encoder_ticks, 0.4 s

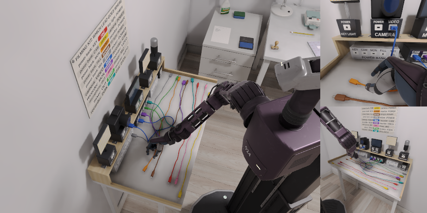R joints -26 42 -11 90 -33 -19 138, 355 -350 825, 52 39 -76, 60 -80 0, 12, tips 13 22 105, 13 57 106, 5 36 62, -8 34 56, -18 33 50. Torso joints 824. Base. Camera 555 292 2048, -22 -58 -78, -93 36 0
1750,2528,1920,3078,1673,1832,3613,12,13,22,105,13,57,106,5,36,62,-8,34,56,-18,33,50,824,0,0,2048

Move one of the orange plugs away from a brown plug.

1862,2452,1853,3043,1707,1717,3567,13,13,22,105,13,57,106,5,37,62,-8,34,56,-18,33,50,824,0,0,2048
